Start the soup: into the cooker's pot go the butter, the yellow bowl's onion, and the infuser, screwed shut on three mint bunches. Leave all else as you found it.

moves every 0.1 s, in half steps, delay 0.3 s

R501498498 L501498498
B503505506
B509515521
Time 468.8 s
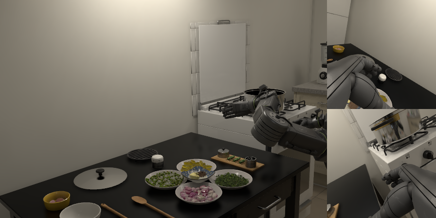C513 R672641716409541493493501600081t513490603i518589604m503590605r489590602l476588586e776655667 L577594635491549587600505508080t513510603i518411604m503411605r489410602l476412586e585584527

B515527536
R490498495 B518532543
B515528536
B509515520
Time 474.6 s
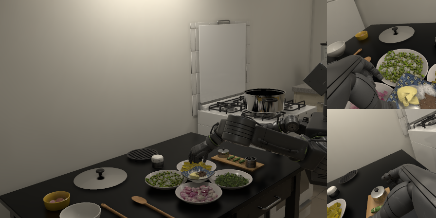C513 R613641695413541472469501595081t513490603i518589604m503590605r489590602l476588586e726655672 L533644614495591541599500512030t512490604i513431605m505464563r491466556l483468550e559584525

L485552540500502500500
L482562547
L487562539e488534551
L491556528e491530540
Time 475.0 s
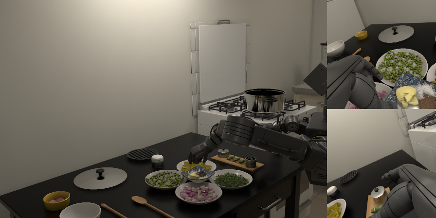C513 R613641695413541472469501595081t513490603i518589604m503590605r489590602l476588586e726655672 L532646615495591541599500512030t512490604i513431605m505464563r491466556l483468550e559585527

L496548516e494524529
L498544509e494526521
L500540506e495524518
L501536504e495522512
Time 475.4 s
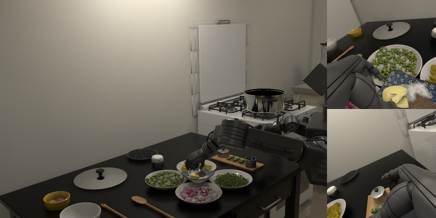C513 R612641695413541472469501595081t513490603i518589604m503590605r489590602l476588586e726655672 L529656622496591541599500511030t512490604i513431605m505464563r491466556l483468550e557590536

L501522502e497512505
Le499506502
hold
hold
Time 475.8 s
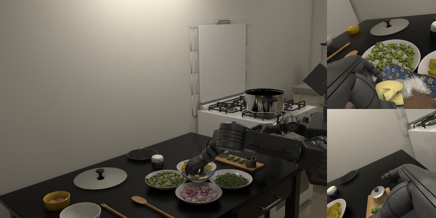C513 R613641695413541472469501595081t513490603i518589604m503590605r489590602l476588586e726655672 L529663624495591541599500511030t512490604i513431605m505464563r491466556l483468550e556594539

hold
L499500498502500499500
Lt500496500i500503500
Lt500490500i500509500
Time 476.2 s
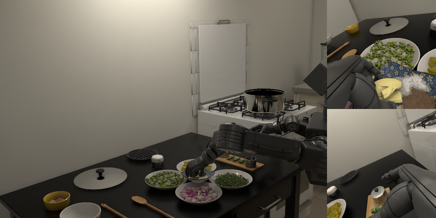C513 R613641695413541472469501595081t513490603i518589604m503590605r489590602l476588586e726655672 L529665624495591541599500511030t512490604i513432605m505464563r491466556l483468550e556595539

L501500498t500487500i500512500
Lt500492500i500509500
Lt500499500i500502500m500500499r500500499l500500499
Lt500498499i500503499m500500498r500500498
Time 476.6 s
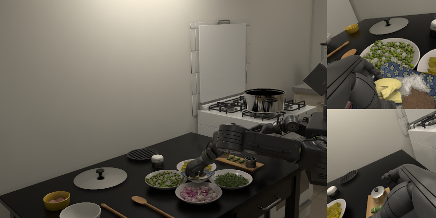C513 R613641695413541472469501595081t513490603i518589604m503590605r489590602l476588586e726655672 L529665624496591541599500511025t512487604i513435605m505464563r491466556l483468550e556595539

L501494498i500504499
L499476498l500499499
L499452498t500497500m500500499r500500499
L499428498e511458486
L499410496502500499500
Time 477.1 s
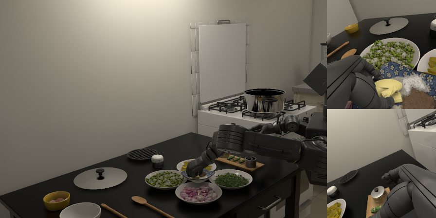C513 R613641695413541472469501595081t513490603i518589604m503590605r489590602l476588586e726655672 L529665624496591542599500511018t513482604i513439605m505464561r491466554l482468549e556595539

L496390495506498498500
L491376492512496497500
L487362491517492495500e520450461
L482354489520492496500e522450462
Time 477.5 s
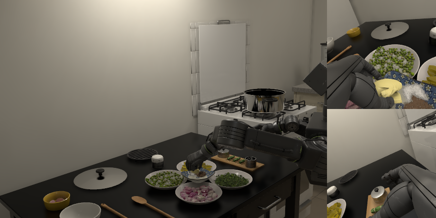C513 R613641695413541472469501595081t513490603i518589604m503590605r489590602l476588586e726655672 L529655624496591542599500511018t512482605i512440605m505464560r491466554l482467548e557590537

L482350489522492496500e523454464
L482350489522492496500e520462469
L482354489523490493500e520466475
L485366490521492494500e518470482
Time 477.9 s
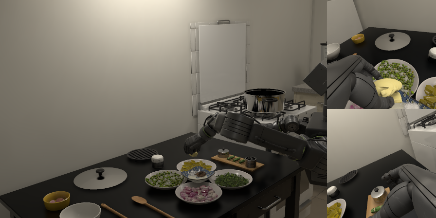C513 R613641695413541472469501595081t513490603i518589604m503590605r489590602l476588586e726655672 L527633623496587549599497514017t512482605i512440605m505464560r492466554l482467548e560582531

L487392491517494495500
L491422492512496497500
L496454495
L499478496
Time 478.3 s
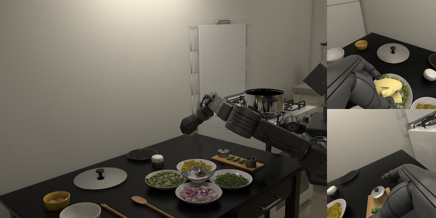C513 R613641695413541472469501595081t513490603i518589604m503590605r489590602l476588586e726655672 L523609622496581559598491519017t512482605i512440605m505464560r492466554l482467548e563576526

L499492498502498501500
hold
L501500498
hold
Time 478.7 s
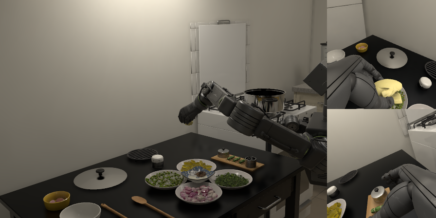C513 R613641695413541472469501595081t513490603i518589604m503590605r489590602l476588586e726655672 L522599622496578563597489520017t512482605i512440605m505464560r492466554l482467548e565574525

hold
R501494498 L501492498
R501480498e499482502 L501480498e501480502
R501460498e499464502 L501460498e501462502
R501442498e497448505 L501444498e501448502
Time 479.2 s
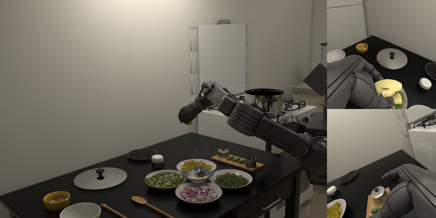C513 R613641695413541472469501595081t513490603i518589604m503590605r489590602l476588586e726655672 L522599622495577563597489520017t512482605i512440605m505464560r492466554l482467548e565574525

R501436498e497444505 L501438498e501444502
R501438498e497442505 L501438498e501444502
R501446498e500446500 L501446498e498446501
R501460498e503452495 L501460498e498454499
